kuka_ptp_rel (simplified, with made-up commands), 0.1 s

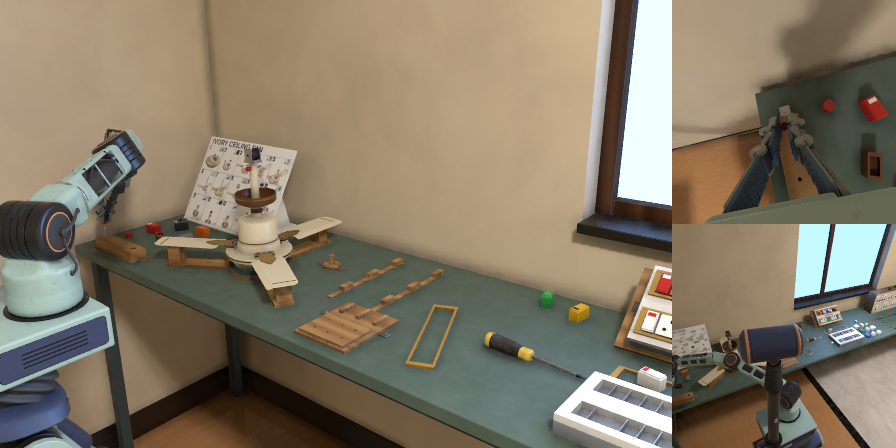R joints -29 79 64 41 -49 56 -30, 496 648 101, 0 50 -87, 100 1 0, 11. Torso joints 323. Base. Camera -428 -1174 689, 69 65 -31, 68 -74 -3

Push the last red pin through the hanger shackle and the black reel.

PTP_REL {A1 -0.58, A2 -0.46, A3 -0.72, A4 -0.44, A5 -0.47, A6 1.00, A7 -0.18}
GRIP(6.8)
